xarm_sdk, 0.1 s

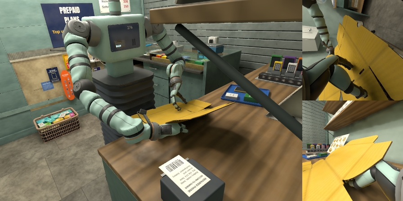R 560 -84 899, -17 78 -61, 84 43 33, 9, tips 13 28 104, 18 50 105, 4 50 105. L 394 104 882, 60 16 -79, -24 97 2, 69, tips 13 2 105, 15 -79 105, 3 -81 105. Base. Camera 955 -521 1311, -72 55 -43, 63 78 -6
right.set_servo_cartesian([559.5, -84.3, 899.4, 151.8, -46.4, 138.5])
right.set_gripper_position(91)
right.move_thumb(12.6, 28.3, 104.4)
right.move_index(17.6, 49.5, 105.4)
right.move_middle(3.5, 49.6, 105.3)
left.set_servo_cartesian([394.0, 103.9, 882.4, 178.3, 38.2, -167.4])
left.set_gripper_position(723)
left.move_thumb(13.1, 1.6, 104.8)
left.move_index(14.9, -78.6, 105.5)
left.move_middle(3.4, -80.6, 105.2)
base.move(0.0, 0.0, 0.0)

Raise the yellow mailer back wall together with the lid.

right.set_servo_cartesian([555.3, -82.5, 905.4, 150.8, -43.2, 143.2])
right.set_gripper_position(81)
right.move_thumb(13.6, 29.3, 104.4)
right.move_index(17.7, 49.3, 105.6)
right.move_middle(3.6, 50.0, 104.9)
left.set_servo_cartesian([399.7, 107.2, 874.5, 177.0, 41.4, -175.7])
left.set_gripper_position(727)
left.move_thumb(13.2, 1.6, 104.8)
left.move_index(22.0, -80.3, 106.0)
left.move_middle(3.5, -81.3, 105.2)
